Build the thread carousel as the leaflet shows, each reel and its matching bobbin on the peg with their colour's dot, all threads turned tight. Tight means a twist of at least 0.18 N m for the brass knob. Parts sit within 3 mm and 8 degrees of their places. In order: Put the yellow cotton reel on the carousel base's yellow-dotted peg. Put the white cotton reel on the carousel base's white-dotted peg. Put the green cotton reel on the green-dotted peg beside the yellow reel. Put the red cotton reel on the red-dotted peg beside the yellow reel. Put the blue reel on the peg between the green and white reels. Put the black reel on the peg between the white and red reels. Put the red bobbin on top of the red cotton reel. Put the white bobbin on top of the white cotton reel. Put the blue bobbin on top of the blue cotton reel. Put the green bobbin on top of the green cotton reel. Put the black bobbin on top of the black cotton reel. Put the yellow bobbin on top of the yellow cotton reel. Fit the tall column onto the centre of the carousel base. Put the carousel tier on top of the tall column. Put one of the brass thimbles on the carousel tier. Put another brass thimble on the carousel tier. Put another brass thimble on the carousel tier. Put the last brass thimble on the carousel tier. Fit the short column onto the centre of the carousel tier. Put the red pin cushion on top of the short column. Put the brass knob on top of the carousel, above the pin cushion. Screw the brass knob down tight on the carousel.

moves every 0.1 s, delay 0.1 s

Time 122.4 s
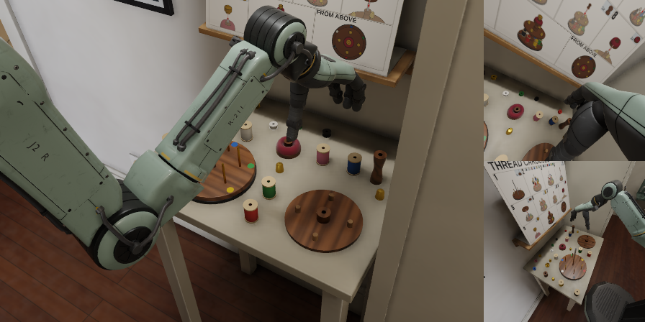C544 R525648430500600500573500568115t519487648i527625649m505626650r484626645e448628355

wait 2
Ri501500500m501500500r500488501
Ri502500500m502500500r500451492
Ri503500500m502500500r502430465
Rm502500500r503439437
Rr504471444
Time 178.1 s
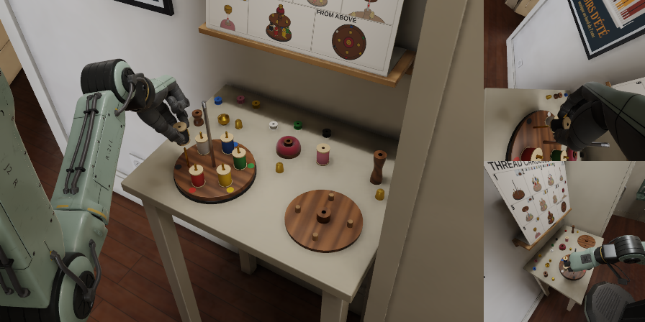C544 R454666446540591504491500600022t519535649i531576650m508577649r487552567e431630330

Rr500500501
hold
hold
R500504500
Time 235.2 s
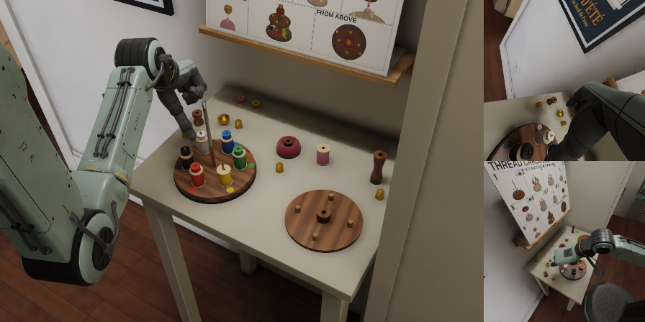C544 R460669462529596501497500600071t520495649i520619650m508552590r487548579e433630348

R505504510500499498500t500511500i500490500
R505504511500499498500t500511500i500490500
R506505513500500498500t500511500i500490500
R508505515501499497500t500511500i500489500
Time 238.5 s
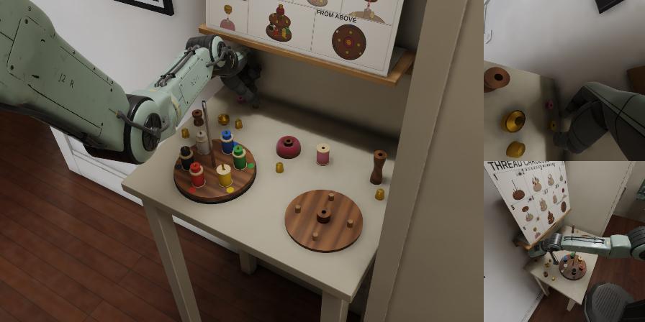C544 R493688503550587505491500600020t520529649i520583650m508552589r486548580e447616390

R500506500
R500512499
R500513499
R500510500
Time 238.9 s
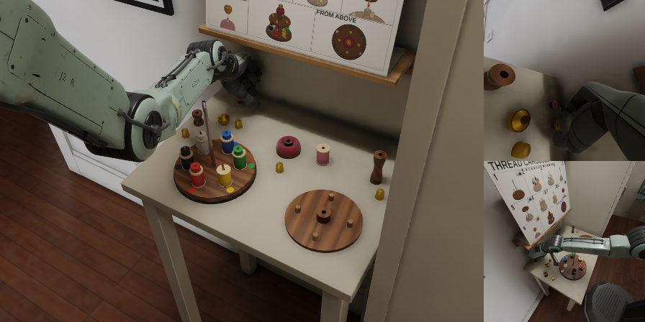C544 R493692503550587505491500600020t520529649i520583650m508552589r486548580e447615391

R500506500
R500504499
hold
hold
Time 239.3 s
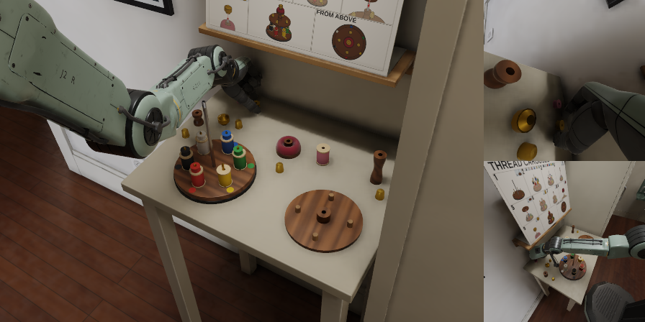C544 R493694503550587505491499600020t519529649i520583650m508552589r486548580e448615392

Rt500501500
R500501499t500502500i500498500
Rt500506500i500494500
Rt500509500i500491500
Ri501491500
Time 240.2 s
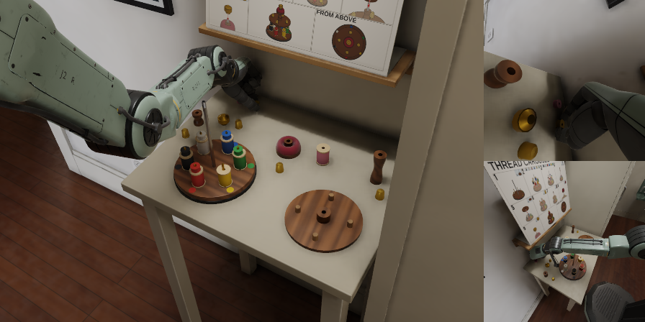C544 R493694503550586505491500600005t520539648i521574650m508553588r486548578e448615392

Ri501490498m500500496r500500497
Rm500500496r500500497
Rm500500496r500500497
Rm500500496r500501497
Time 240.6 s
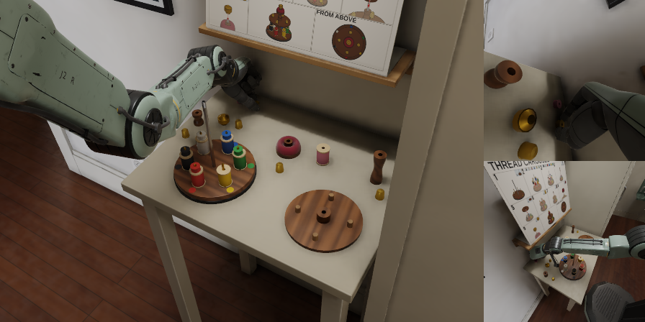C544 R493694503550586505491500600005t520539648i521574650m508553583r487548574e448615392

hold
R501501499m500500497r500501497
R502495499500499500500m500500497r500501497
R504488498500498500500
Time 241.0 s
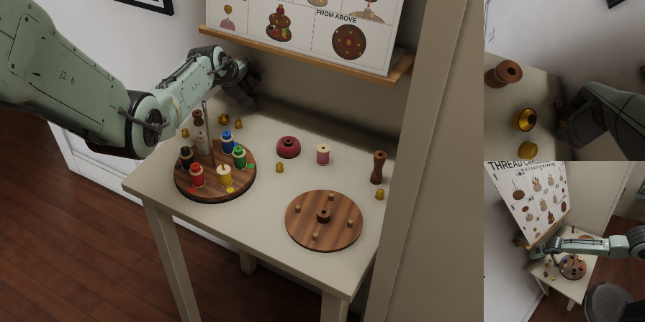C544 R493694502550586505491500600005t520539648i521574650m508553579r486550570e447615392

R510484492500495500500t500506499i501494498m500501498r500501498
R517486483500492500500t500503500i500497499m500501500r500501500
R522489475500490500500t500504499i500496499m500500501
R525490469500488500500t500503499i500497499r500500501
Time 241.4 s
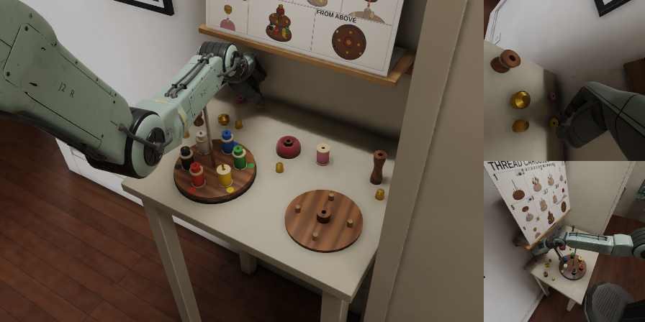C544 R498688497549586510481500598000t520543648i522570649m508554577r486551568e449618386

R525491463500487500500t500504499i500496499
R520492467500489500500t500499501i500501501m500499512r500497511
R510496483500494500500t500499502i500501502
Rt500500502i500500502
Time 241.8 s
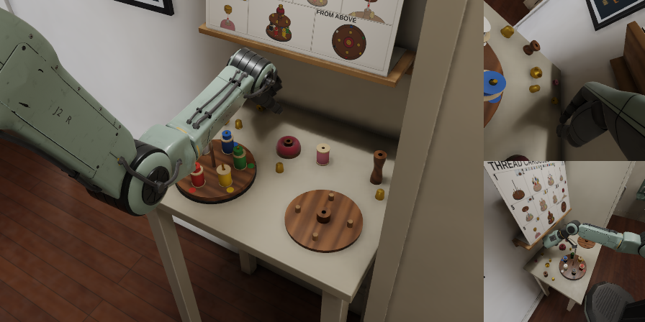C544 R507684483547586519465499594000t520544648i522569649m508552584r487549574e451623373

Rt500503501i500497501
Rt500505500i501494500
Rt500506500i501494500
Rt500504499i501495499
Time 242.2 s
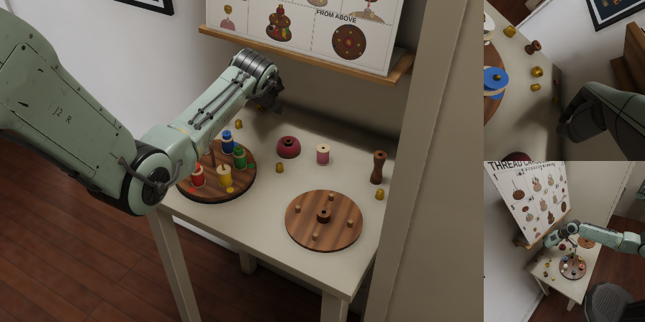C544 R507684484547586519464499593000t520547649i522566651m508552589r486548580e451623373

R499500501500498500500t500499499i500500499
R497501504501496499500t500491500i498510501
R496501506501495498500t500486500i498513500
R494501507501493497500t500485500i497520500
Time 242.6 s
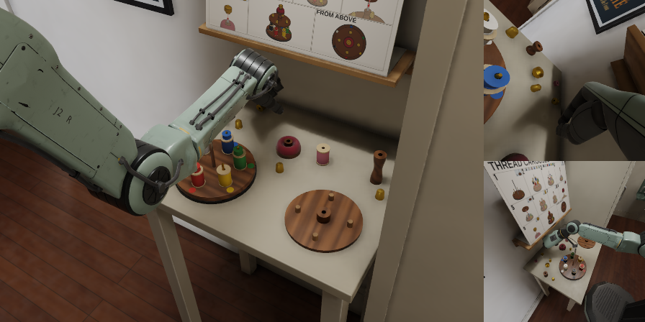C544 R506684485547586521461499592000t520543649i522565651m508552589r486548580e451623373

R493501509501490497500i499512498
R491502510502488497500i499510499
R491501511503488497500
R490502510502488497500
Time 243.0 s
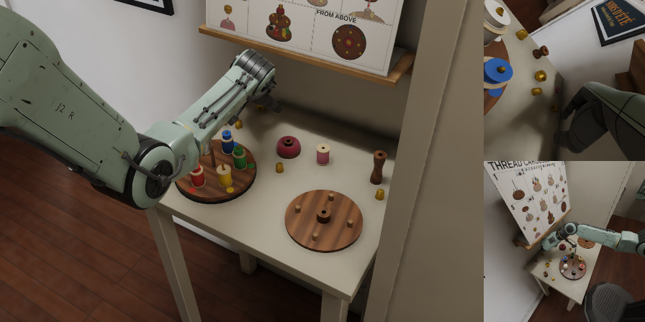C544 R503685489548583530447500585017t520530649i520581650m508552589r486548580e452622375

R490502510502488497500
R490504509503488497500
R492505508503489497500
R494505508502490498500
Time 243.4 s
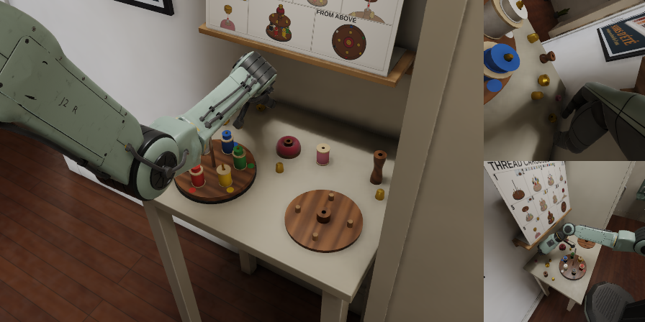C544 R498686494545579542432500573019t520530649i520583650m508552589r486548580e453621378

R496505507502492499500
R497504505502494499500
R498502502
R499500500500499500500
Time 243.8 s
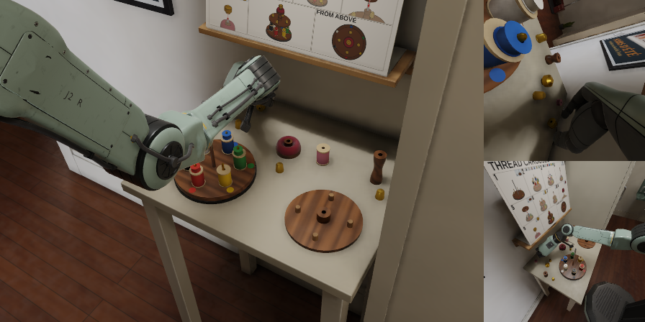C544 R496688497542576549425500566019t520530649i520583650m508552589r486548580e456619381

R500500500
hold
hold
R500505500
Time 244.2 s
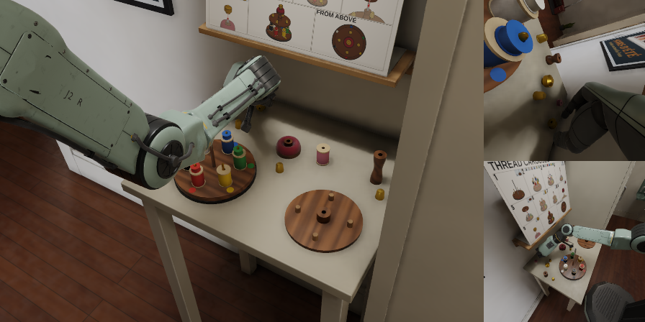C544 R496688497542576549424500565019t520530649i520583650m508552589r486548580e456619381

R501511500
R501513501500499500500
R501511501
R500508500
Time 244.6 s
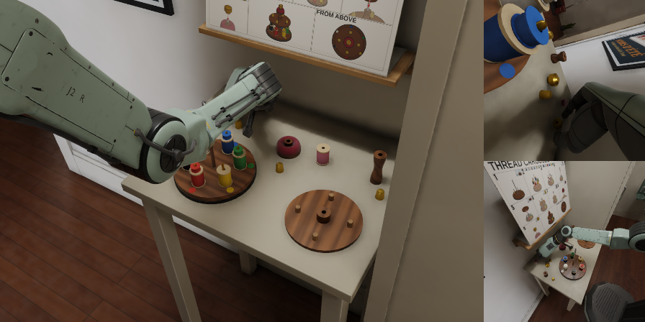C544 R497692498542577549424500565019t520530649i520583650m508552589r486548580e457618383

R500505499
R500502500
hold
hold
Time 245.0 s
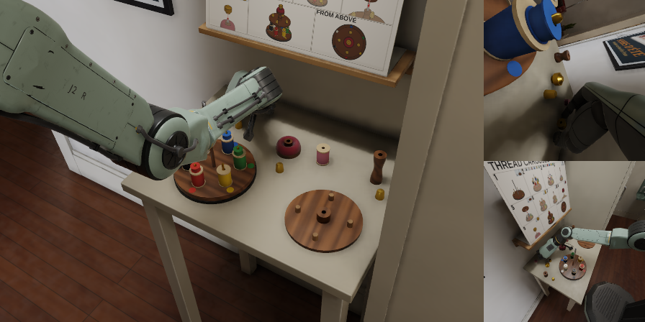C544 R497694498542576549424500565019t520530649i520583650m508552589r486548580e458617384

R499500500
R498500500t500503500i500499500
Rt500506500i500495500
Rt500506500i501492500
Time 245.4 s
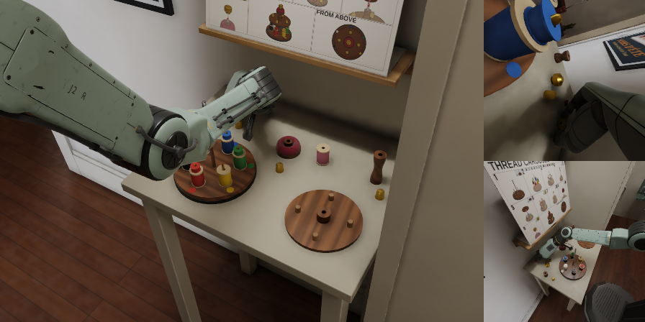C544 R496694498542577549424500565017t519531649i520582650m508552589r486548580e457617384

Rt500505500i501490500
Rt500504500i501495500
Rt500504500i501495500
Rt500501500i500498500
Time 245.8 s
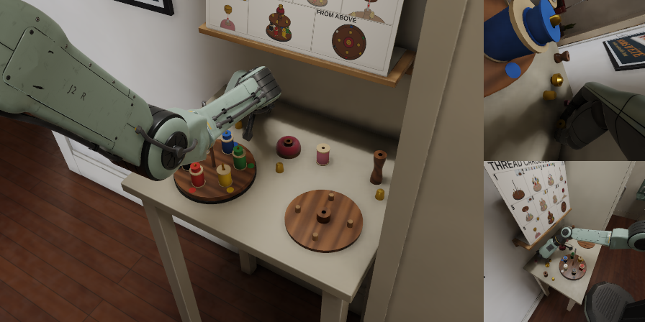C544 R496694498542576549424500565008t520537649i521575650m508552589r486548580e457617384

Rt500504499i501494499m500500499r500500499
Rt500507498i501490497m500500496r500500497
Rt501510497i502489496r500500496
Rt501509497m500500496
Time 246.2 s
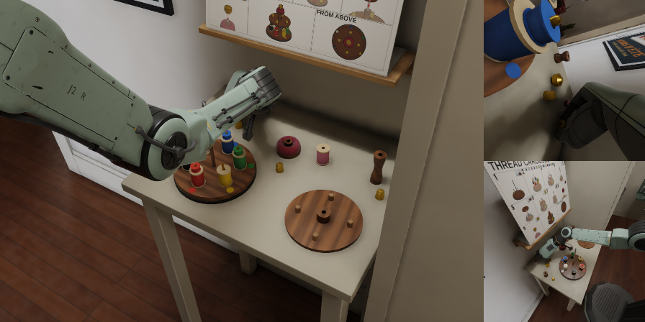C544 R496694498542576549424500565006t519538649i521573650m508552587r486548578e457617384

Rt501511497i502489497m500500496r500500496
Rm500500496
Rm500500496r500500497
Rm500500496r500501497
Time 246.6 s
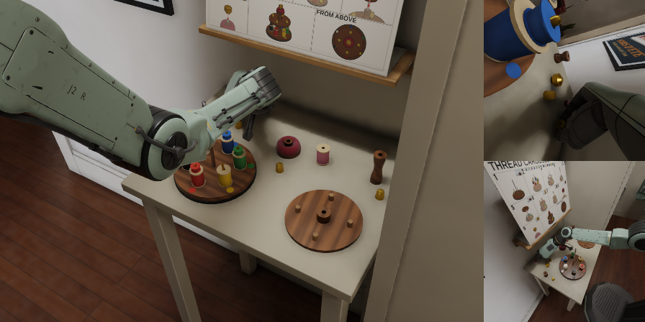C544 R496694498542576549424500565005t519538649i521573650m508552582r486548573e457617384

R500500500
R500493499m500500496r500501497
R500486498t501509498i501490498m500501497r500501497
R499483493499502501500t501506499i501494499r500501498
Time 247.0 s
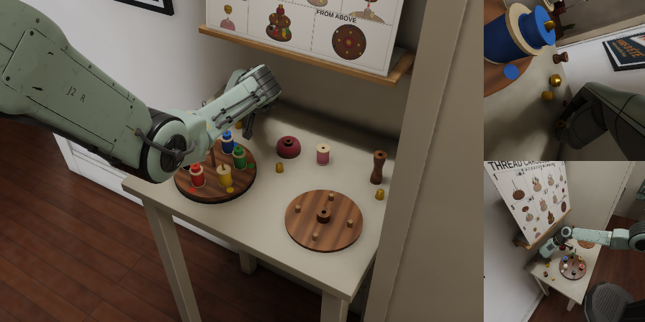C544 R496692497542577549424500565005t519538649i521572650m508553578r486549570e457618383

R497484488498503502500t501505499i500495499m500501501r500501500
R497486487495506504500t501506499i501494498m500500503r500501502
R498489487493510507500t501507498i501493497m500500502
R498491486492512508500t501508498i501492497r500501500
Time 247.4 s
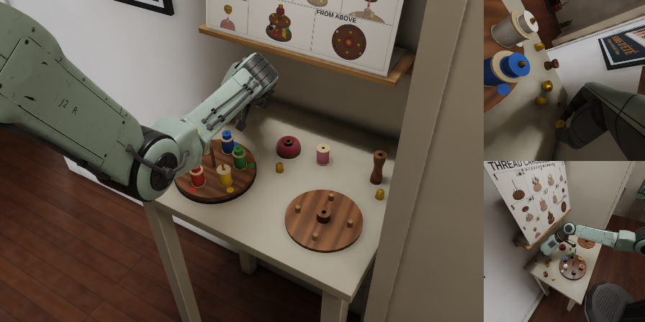C544 R495686492541581542429500570007t520537649i521573651m508553578r486551570e454621377

R498491486491513508500t501510497i501491497m500500498r500500498
R498491485491513509500i501490497r500501498
R498492484492512510500t501511497i502489497
R499493484493512510500m500501499r500501499
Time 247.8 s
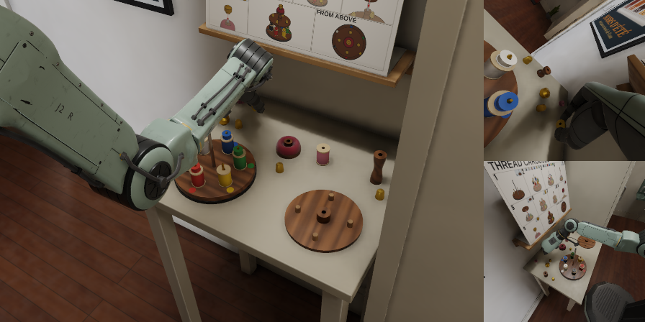C544 R493682484535591524443500582006t520538649i521572650m509553577r486551568e452622375

R500493484493513510500
R501493483493513511500t501509498i501491498
R501494483493512511500t501511497i501490497m500500499
R501494482494512511500i501489497
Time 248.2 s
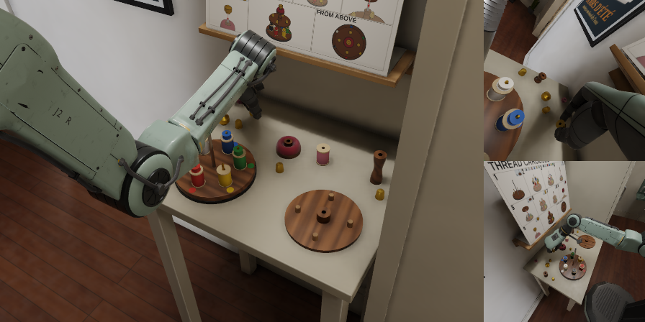C544 R493679476522597509461501592006t520538649i521572650m509554576r486552568e451623372

R502494482495512511500
R502495482496512512500t501510498i501490497
R502495482496512512500t501511497i502489496
R502495482496513512500t501508498i501492498
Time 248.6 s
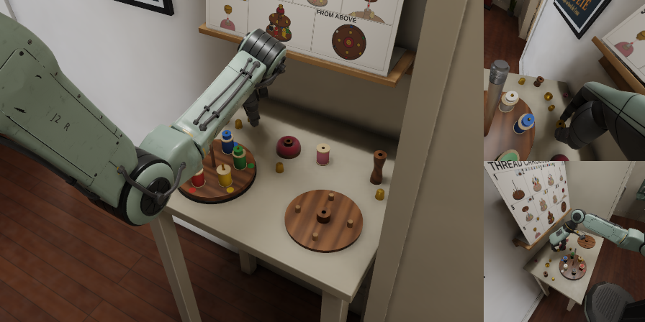C544 R492677468505600500478501598006t520538649i521572650m509554575r486552568e452624369

R502496481497513512500t501507498i501494498m500500501r500499500
R501496481498512512500t501506499i501495499m500499502r500499501
R501496481498512513500m500499503r500499502
R501496480499512513500t501505499m500499503r500499503
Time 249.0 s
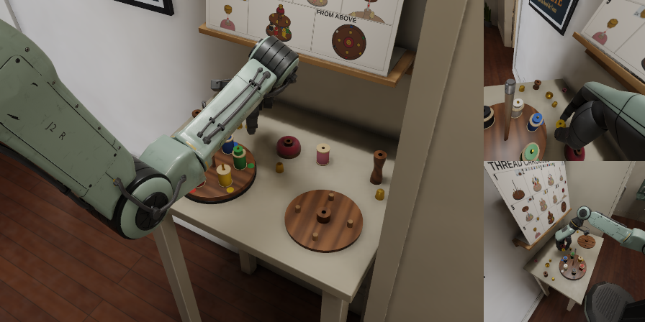C544 R492675459486599498497502600006t520538649i521573651m509554577r486551568e451625365

R500496480500512512500
R499496480500512512500
R498497480500512513500t500507498i501493498
R497497480501512513500t500505498i501494498
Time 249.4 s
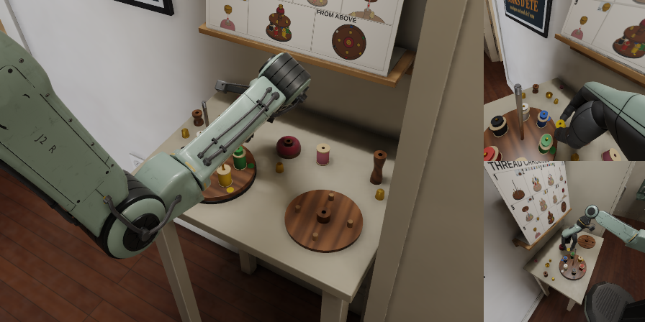C544 R491673450467594503516503599006t520537649i521573651m509553579r486550571e449627358

R496497480502512512500t500506498i501493498
R494498480503512512500i500494498
R492497481504512512500t501508498i501493498
R491497481504512512500i501492498m500500499r500500499
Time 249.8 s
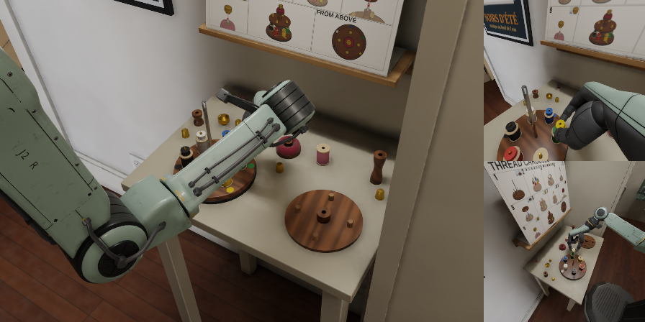C544 R487671442451586515534503594006t520537649i521572650m509553579r486550571e444629350

R490498481504512512500t501510498m500501498r500501498
R489499482505512512500i502490497
R488500483506512511500t501511498i502489497m500501498r500501498
R488502485505510509500t501511497
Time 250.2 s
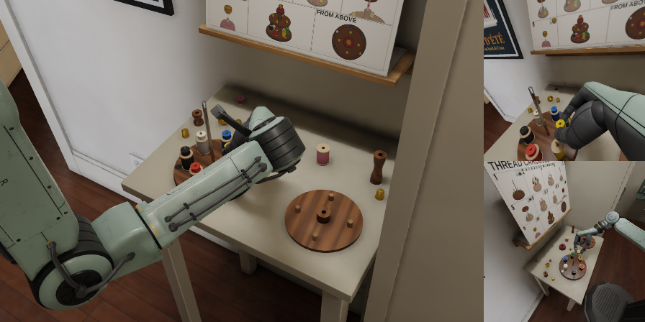C544 R482670435442575532551503586006t520538649i522572650m509554577r486551569e434630342

R490504489504508508500
R494506493503506506500t501509497i501491497r500500499
R497507497502504504500t500506498i500494498
R500505499t500505499i500495498m500499502r500499501
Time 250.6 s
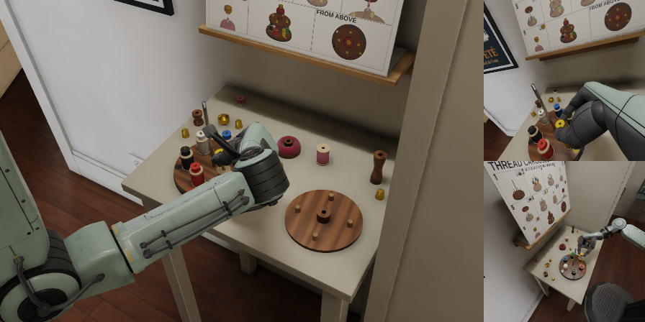C544 R478671431439566543560504580006t520538649i522572650m509554576r486552568e425630336

R500504500r500499503
R500503500m499499503
Rr500499503
hold
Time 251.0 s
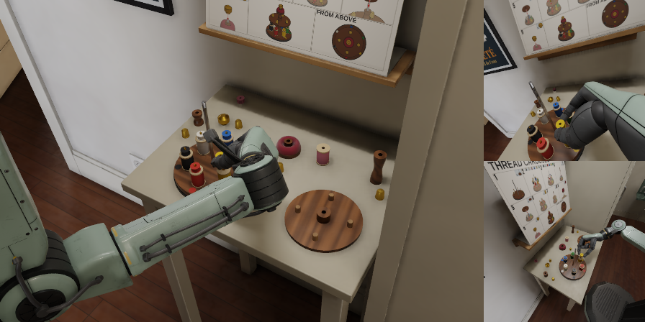C544 R478673431438565544561504579006t520537649i521573650m508553579r486550570e424630336

hold
R501504500
R501507501
R501507501
R500506500
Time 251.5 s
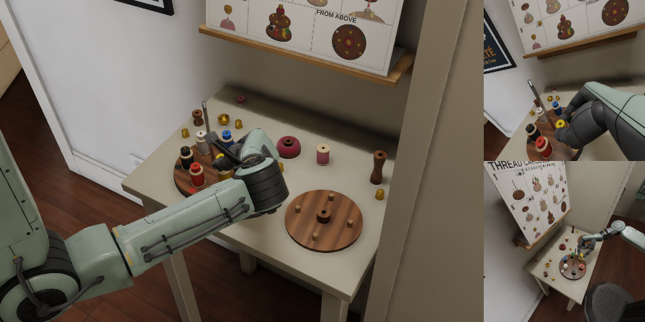C544 R479674431438565544561504579006t520537649i521573650m508553579r486550572e425630336

R500505500
R500504500
hold
hold
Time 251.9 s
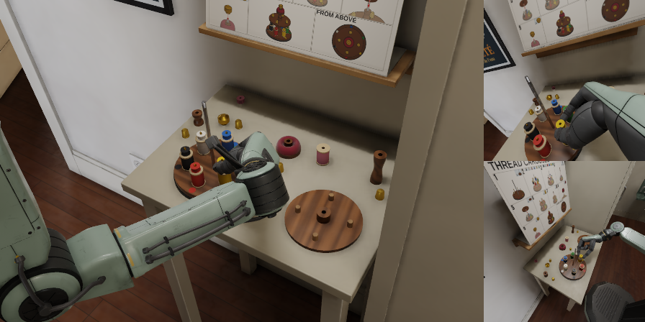C544 R479677431438565544561504579006t520537649i521573650m508553579r486550572e425630337

hold
R500504500
R500507500
R500506500
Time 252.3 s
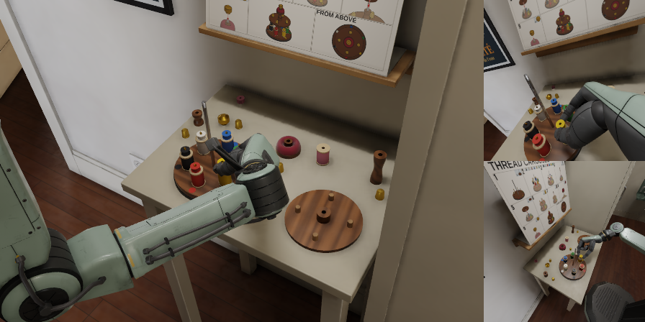C544 R479678431438565544561504579006t520537649i521573650m508553579r486550572e425630337

R500504500t500504499i500496499m500500501
R500503500t500501500i500499500
Rt500499500i500501500m500500499
Rm500500499
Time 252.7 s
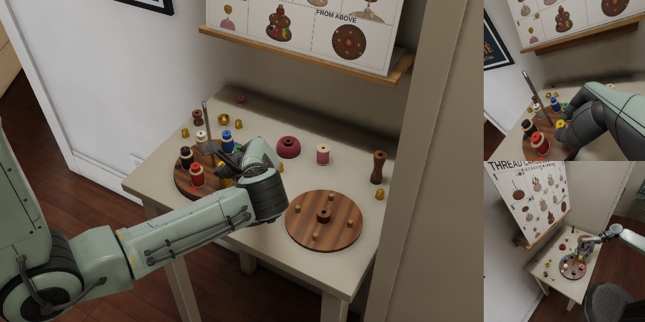C544 R479680431438565544561504579007t520537649i521574650m508553580r486550572e425630337

Rt500499500i500501500
Rt500499500
Rt500497500i499503500
Rt500495500i499506500m500500503r500499502
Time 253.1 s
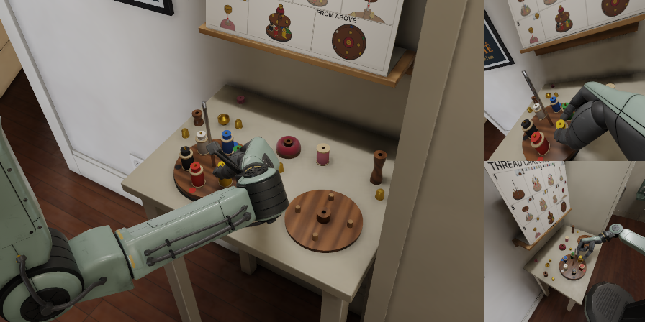C544 R479680431438565544561504579009t520535649i521575650m508553579r486550572e425630337

Rt500497500m500501504r500499505
Rm500500505r500499506
Rm500501504r500500505
R500495500m500500503r500500503
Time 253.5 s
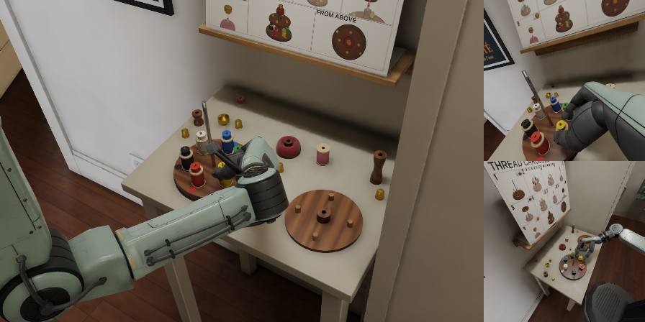C544 R479680431438565544561504579016t520532649i520581650m508553584r487548577e425630337

R500489500m500500503r500500502
R502485500500500499500m500500503
R506484500499501497500
R510488500497501496500m500500502
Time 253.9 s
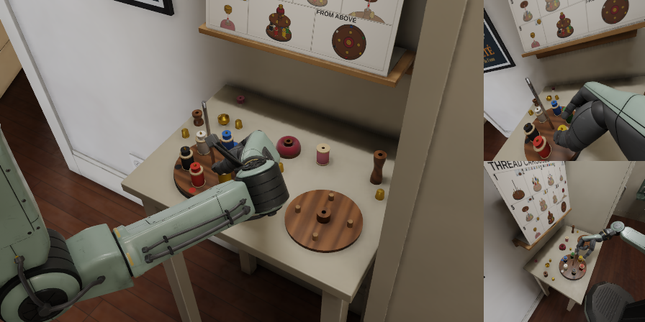C544 R479675431439566544561503579016t520532649i520581650m508553587r487548579e425630336

R512494501497501497500
R514496502498501497500m500499502
R513496501
R508497500499500499500
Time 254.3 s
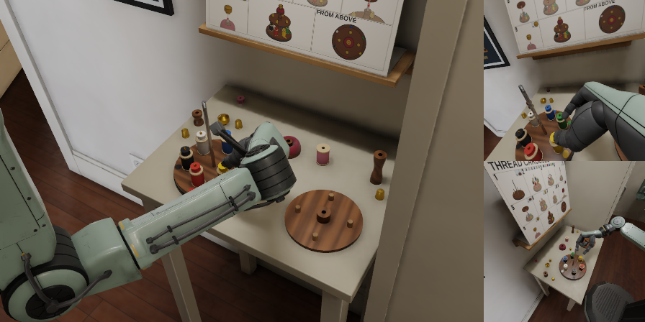C544 R485672431444571542562503578016t520532649i520581650m508552589r487548579e427630338

R503499500
hold
hold
Ri500501500
Rt500492501i500510502m499500509
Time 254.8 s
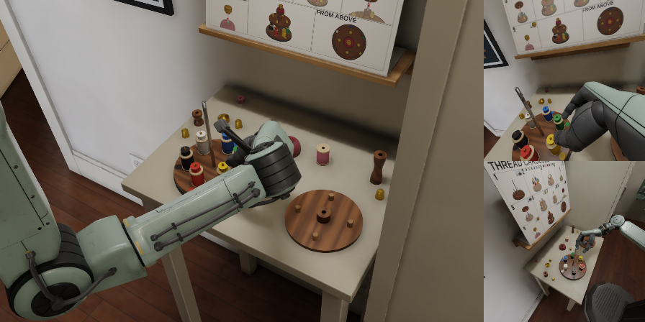C544 R487671431444571542562504578015t520532649i520581650m508552590r487548579e428630338

Rt499477502i501524502m498508531
Rt500465500i504533500m498539553
Rt500465497i507528498m497560548
Rt501476497i507522497m499556528
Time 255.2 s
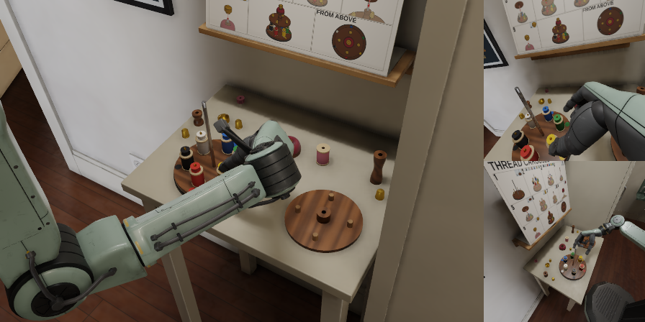C544 R486671431444572542562503578066t519505651i522609652m505571634r487548579e428630338

Rt500487498i507511498m503533507
Ri504506499m503520501
hold
hold
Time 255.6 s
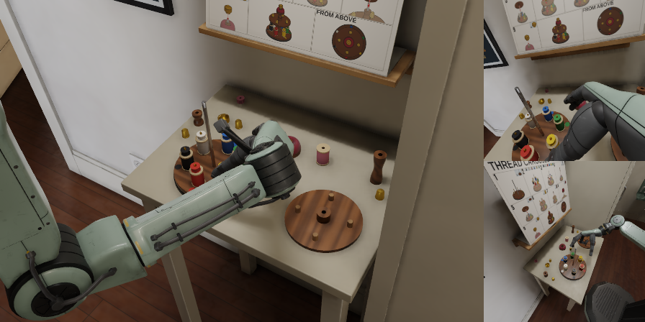C544 R487671431444572542562503578115t519488647i530625649m507621650r487548579e428630338

hold
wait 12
R504500499t500506501i500499500m500499499
R508500498t500510501i500496500m500496499
R513500497t500512501i500493500m500492500
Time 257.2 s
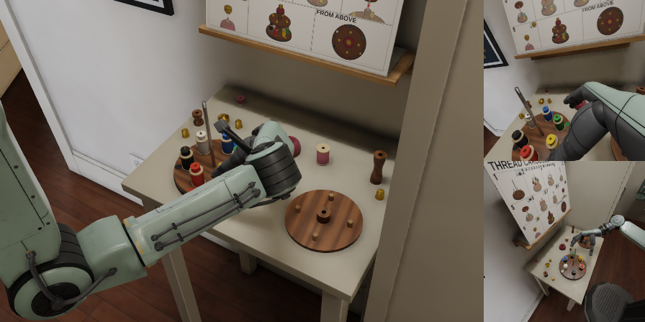C544 R487671431444572542562503578115t519488647i530623650m508625650r487548579e428630339

R516501495499500499500t500512501i501493499m501490501
R518500494497501496500t500511500m501489500
R520499494496501494500t500511500i501494499m500489500
R523498493495501493500t500511500i500493500m500489500
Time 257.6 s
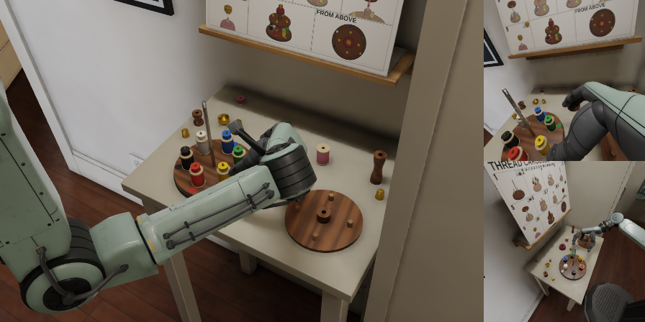C544 R494672429446574541563503578091t519503649i531612650m508614650r487548579e432630341

R525497492495502493500t500511500i500490500m500489500
R525496492494502493500t500511500i500489500m500489500
R524496492494502493500t500509500i500489500m500489500
R525495493494502492500t500508500i500490500m500489500
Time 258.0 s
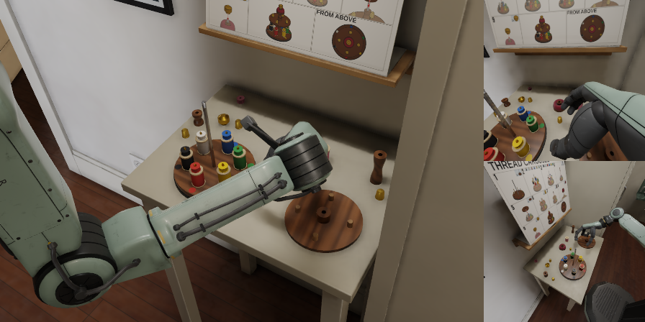C544 R505671425455582536565503576065t519517649i531602650m508600650r487548579e436630343

R525494494494501492500t500508500i500490500m500489500
R525494495495501493500t500501500m500495500
R526495496495502493500t500502500i500494500m500495500
R526497499494502493500t500498500i500499500m500499500
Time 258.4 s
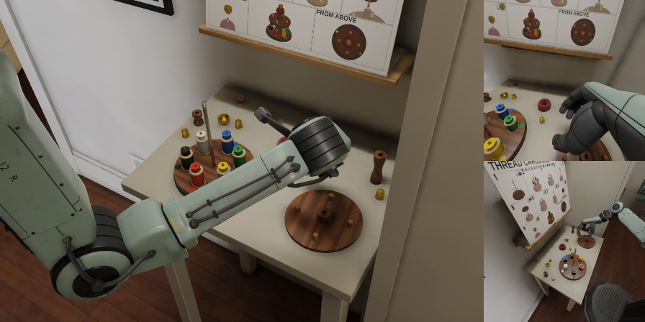C544 R516669421465589529567502574044t519525649i531589650m508588650r487548579e442630345

R526497501494502492500t500504499i500498499m500497499r500500499
R525499503494501492500t500501500i500498500m500499500r500500501
R525500506494501493500i500499500
R525501508494502493500t500503500i500498500m500498500r500500499
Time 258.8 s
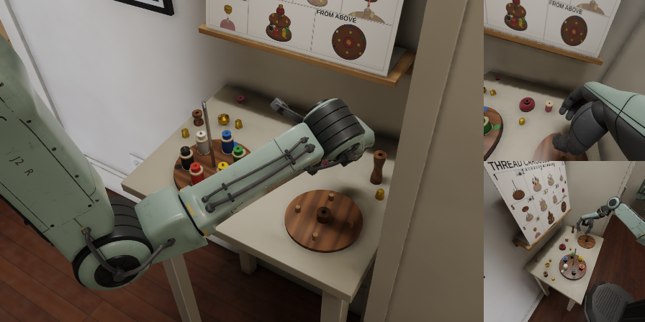C544 R528668421475595521569502572040t519526648i531586650m508585649r487548579e448629348

R525502508494502492500t500501500m500499500r500500499
R525503509494501492500t500502500m500499500
R524503510494501493500t500500501m500501500r500500501
R524504510495502493500t500500501
